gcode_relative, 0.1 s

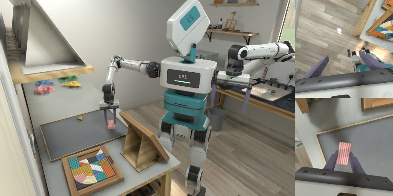R 293 -450 71, -1 0 -100, 62 -78 -1, 46. L 340 281 382, 0 0 -100, 0 -100 0, 128. Base. Camera 1264 307 804, -82 -40 -41, -44 90 1

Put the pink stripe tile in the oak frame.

T1 G91 G1 X26.0 Y3.9 Z0.0 A0.0 B0.1 C-5.8 S36.0
